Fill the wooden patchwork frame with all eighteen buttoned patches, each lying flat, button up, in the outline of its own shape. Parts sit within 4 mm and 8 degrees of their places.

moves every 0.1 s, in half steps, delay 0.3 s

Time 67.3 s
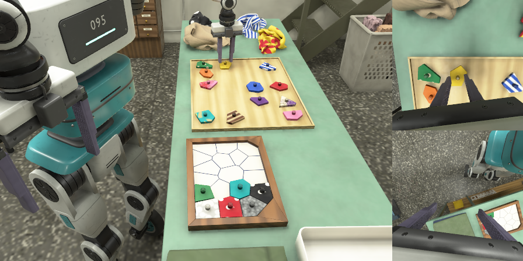C540 R442599337500600500546500589128e380557303 L531667571500600500599500517030e467563561

L500500500500500500470
hold
hold
hold
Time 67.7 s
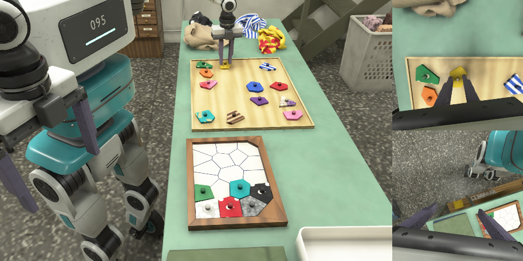C540 R442599337500600500546500589128e380557303 L531668571500600500599500517013e467563561

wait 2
L499472497
L499442487
L493436449500498500500
L490446408500496500500
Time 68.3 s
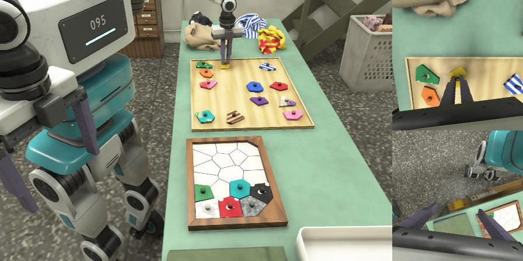C540 R442599337500600500546500589128e380557303 L531666571500600500599500517013e466562561

L489468384499496502500e484492502
L486490375499494502500e503502499
L487500370499494502500e518506498
L487500370497494501500e529508496
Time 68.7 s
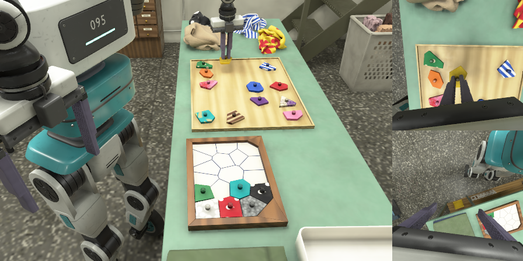C540 R442599337500600500546500589128e380557303 L529654550501600501598499520013e460559562

L487500370497494501500e538512494
L486502372
L487500373499496502500
L488500371499494502500
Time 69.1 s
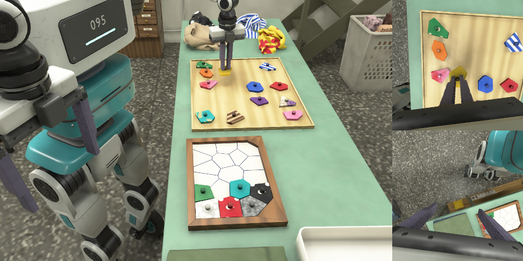C540 R442599337500600500546500589128e380557303 L527654525501600500597499524013e466560561

L487502370500494500500
L486500372498494499500
L486500372497494501500
L487500373499494502500e599534429
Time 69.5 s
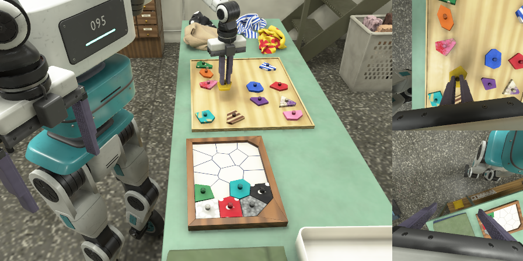C540 R442599337500600500546500589128e380557303 L524655497500600501596499527013e483566556

L488500371500494500500e598534412
L488498371498494499500
L484502371497494501500
L487500370498494499500
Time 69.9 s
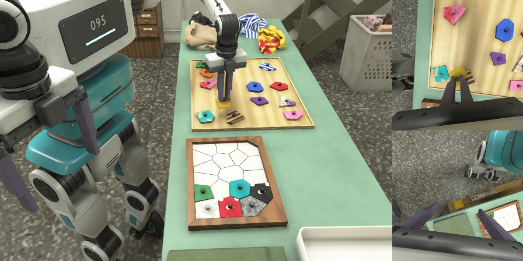C540 R442599337500600500546500589128e380557303 L522654469500600501595499531013e504574541

L488500371500494500500
L488500371500496500500e548516373
L486500372498496499500
L486498372498494499500
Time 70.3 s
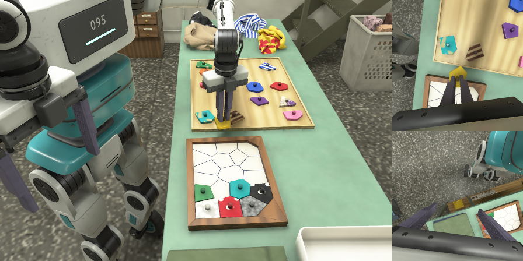C540 R442599337500600500546500589128e380557303 L518655437500600501593500536013e520582515

L487500370497494501500
L487502370497496501500
L488512376497496498500
L489524388497496498500
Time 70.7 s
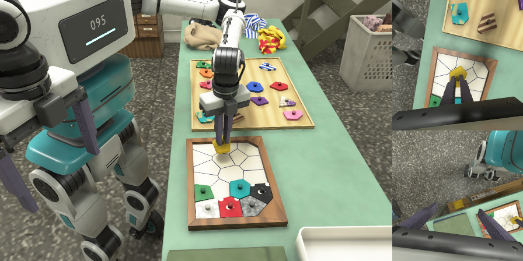C540 R442599337500600500546500589128e380557303 L516655412500600501592500539013e525585486

L493538425
L497544462498498499500e485516468
L501532488e494508491
hold
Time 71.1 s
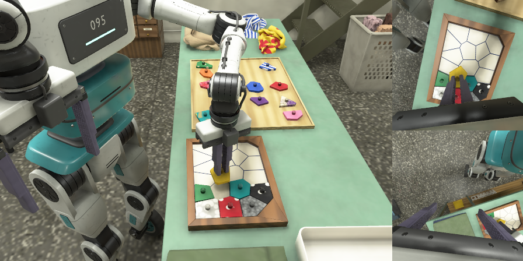C540 R442599337500600500546500589128e380557303 L513661389500600501591500542013e521588464

hold
hold
L500500500
hold
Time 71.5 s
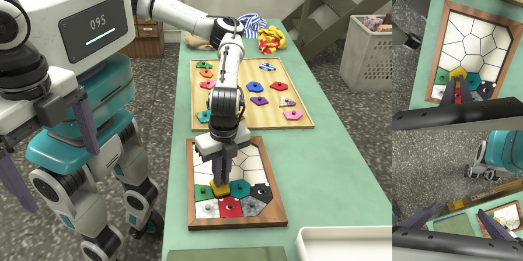C540 R442599337500600500546500589128e380557303 L514663388500600500591500542013e520589462

hold
L500502500
L501504498
L501508498
L498512499
L499514497
L501512496
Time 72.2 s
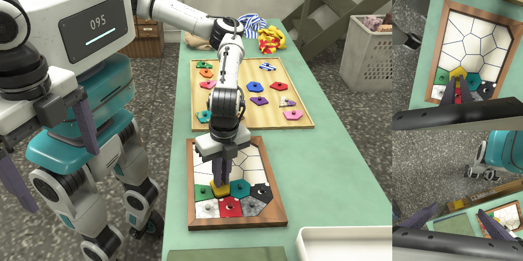C540 R442599337500600500546500589128e380557303 L514664388500600500591500542013e520590462

hold
L501502498
hold
hold
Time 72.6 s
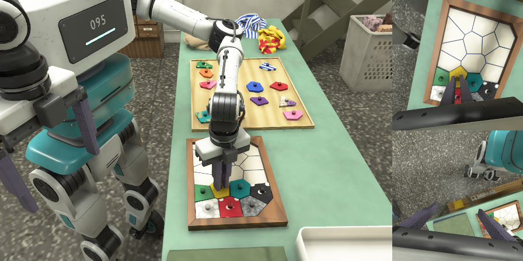C540 R442599337500600500546500589128e380557303 L514667387500600500591499542013e519591461

L500500500500502500519
hold
hold
hold
hold
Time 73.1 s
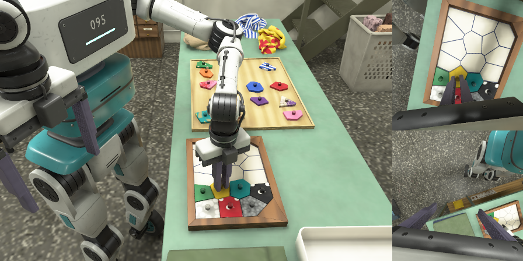C540 R442599337500600500546500589128e380557303 L514667387500600500591499542013e519591461

hold
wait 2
L498474506500498500500
L498452518499494502510
L495454550500482500500
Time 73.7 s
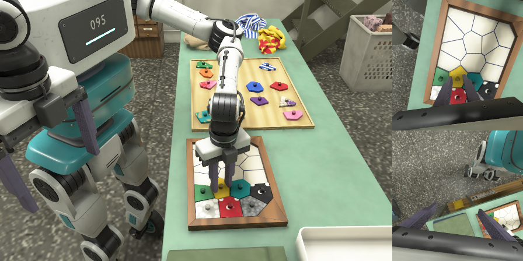C540 R442599337500600500546500589128e380557303 L514666387500600501591500542032e519591461

L493468582500472500500
L493484599500468500500
L491496605502468501500e513496598
L490500604502466501500
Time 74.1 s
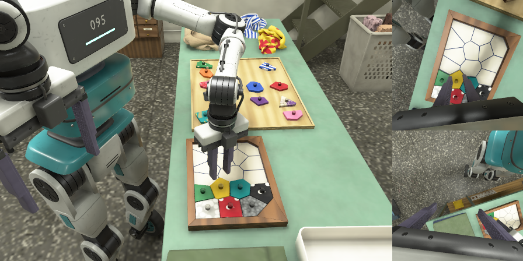C540 R442599337500600500546500589128e380557303 L512657400501600499583500555042e523588472

L490500604502466501500
L488502606501466503500
L488502606501466503500
L491502605502466501500
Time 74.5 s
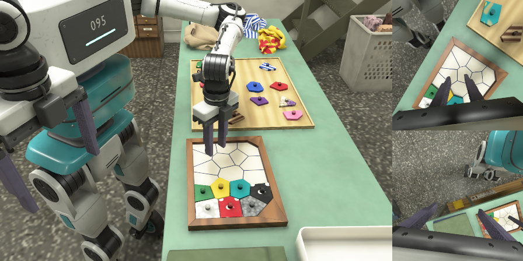C540 R442599337500600500546500589128e380557303 L510657420501600499569500572042e524588494

L491502605503466502500
L490502604503466502500
L490502604502468501500
L490504604502468501500
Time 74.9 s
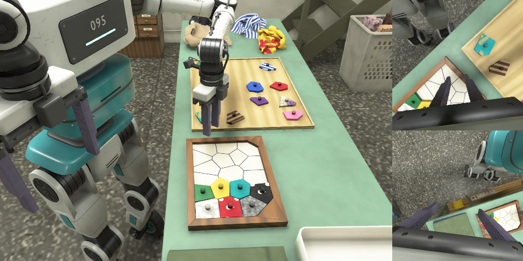C540 R442599337500600500546500589128e380557303 L508657443500600499549500587042e518586518

L490506600500468500500
L492518579500474500500
L494526554502482501500
L499520526
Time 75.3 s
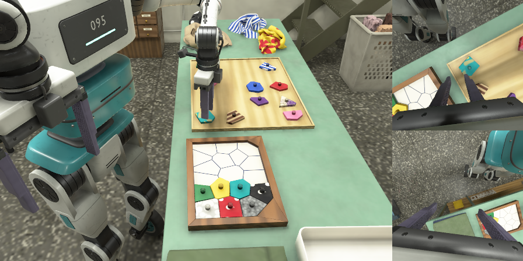C540 R442599337500600500546500589128e380557303 L506658467500600499523501597042e504579540

L500506507
hold
L500500500
L500504500
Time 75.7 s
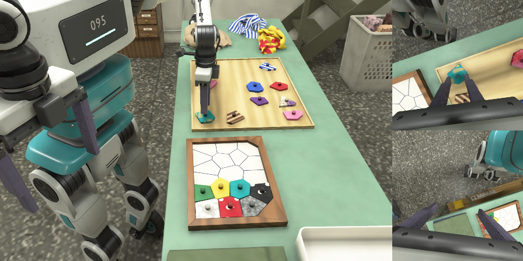C540 R442599337500600500546500589128e380557303 L505661472500600500518500598042e498576545

L500516500
L500528500500500500488
L500532500
L500526500
L500514500
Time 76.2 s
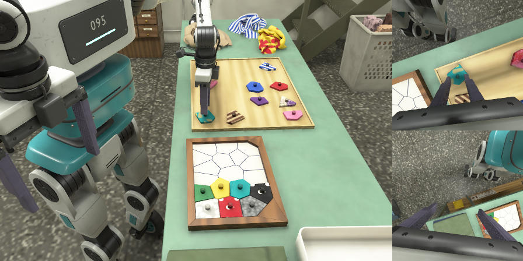C540 R442599337500600500546500589128e380557303 L505664472500600500518500598042e499578545

L500504500
hold
L500500500500500500470
hold
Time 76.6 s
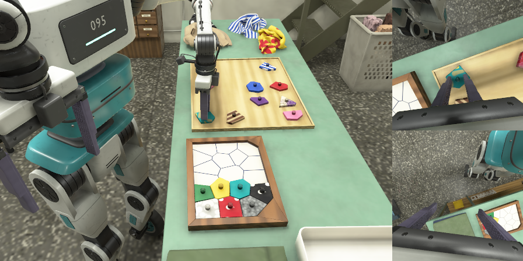C540 R442599337500600500546500589128e380557303 L505668472500600500518500598030e499579544

hold
hold
hold
hold
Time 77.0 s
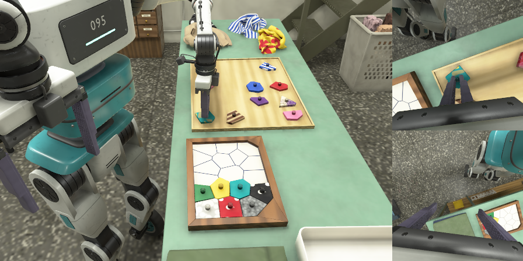C540 R442599337500600500546500589128e380557303 L505668472500600500518500598013e499579544

L501472498
L504446491500506500500
L517438461500528500500e530492474
L530446431500552500500
L541466412502566501500
L542486406500570500500
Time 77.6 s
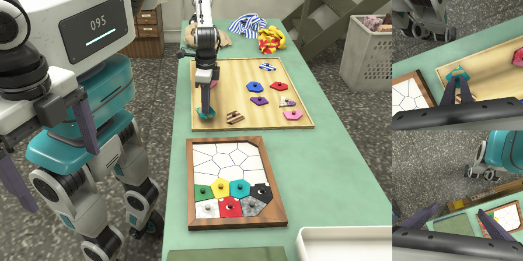C540 R442599337500600500546500589128e380557303 L508658467500600500532500595013e501577543

L544496404498570499500
L544500404498572499500
L545500402499572497500
L544500404499572497500
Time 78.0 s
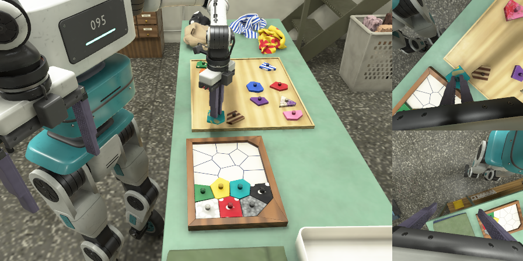C540 R442599337500600500546500589128e380557303 L517655446499600500575501566013e515582524

L544500404498572499500e528496405
L545500405498572499500
L545502405498572499500
L544506404497570498500
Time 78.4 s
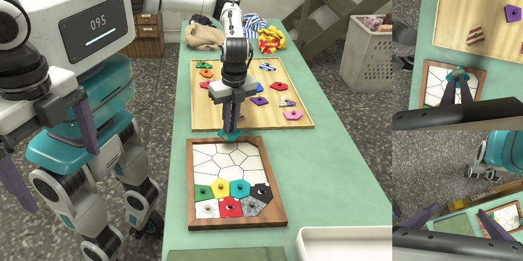C540 R442599337500600500546500589128e380557303 L525655428499600501597501523013e524583502

L542516406497568498500
L540526416497564498500
L528538444499544497500
L514544473499520497500
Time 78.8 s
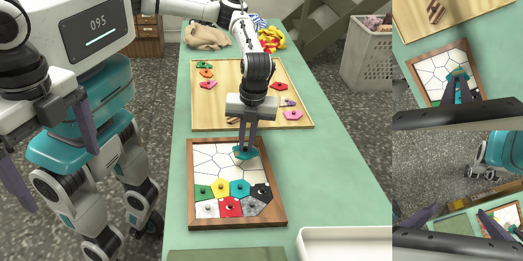C540 R442599337500600500546500589128e380557303 L535656407499600501595501470013e525583481

L506530492497506498500
L503510499498502499500
hold
hold
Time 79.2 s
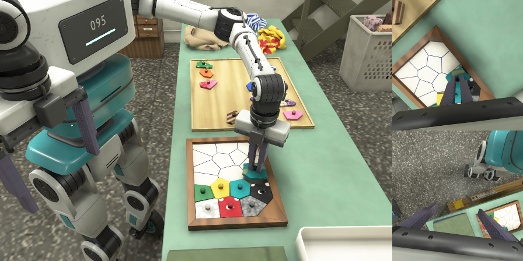C540 R442599337500600500546500589128e380557303 L539664399500600500587500451013e524586472

hold
hold
L500508500
L501516498
L502518497
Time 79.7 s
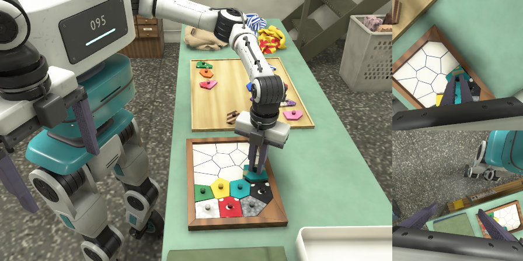C540 R442599337500600500546500589128e380557303 L539664399500600500587500451013e524586472

L503514495
hold
hold
hold
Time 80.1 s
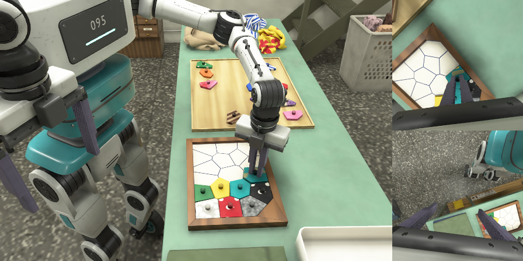C540 R442599337500600500546500589128e380557303 L539667398500600500587500451013e523588471

hold
L500502500
L500502500500500500519
hold
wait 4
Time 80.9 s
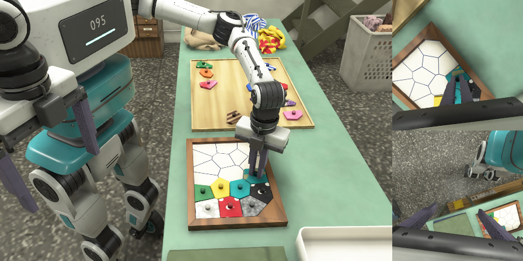C540 R442599337500600500546500589128e380557303 L539667398500600500587500450016e523588471

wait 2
L501472506e506482509
L505448518500498500510e512468525
L515450556
L524468596503498499500
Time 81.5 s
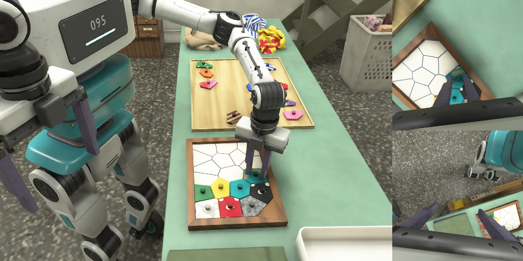C540 R442599337500600500546500589128e380557303 L539667398500600500587500450032e523587471

L529484617503498499500
L529496621503498499500
L528500623503498499500e491486603
L530500622504498501500
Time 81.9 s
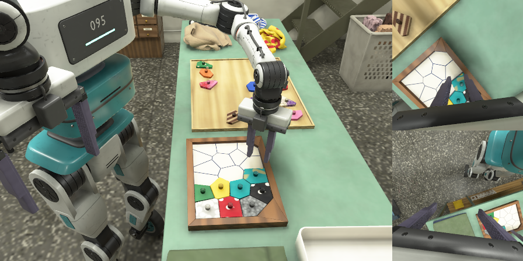C540 R442599337500600500546500589128e380557303 L543657413501600501588499452042e526582489

L530500622504496501500
L528500623
L529500621503498499500
L529500621504498498500
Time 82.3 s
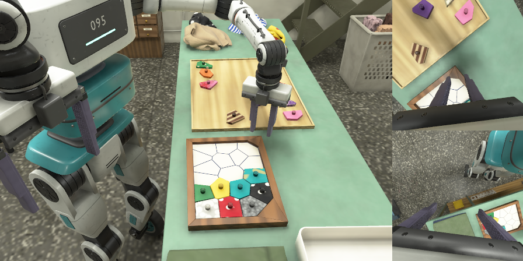C540 R442599337500600500546500589128e380557303 L550657444502600503589500454042e522580511

L529500621504498498500
L530500622504496498500e459482564
L530500622e459482557
L529502621504498501500e462482549
